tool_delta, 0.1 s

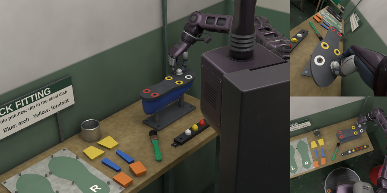R 93 797 1557, 0 100 0, -88 0 -47, 11, tips 13 22 105, 13 54 106, 6 36 63, -8 34 55, -18 33 50. Base. Camera 959, -2 50 86, 100 5 0

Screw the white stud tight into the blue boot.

R500499501501500508496t500503500i500497499m500500500r500500500l499500499
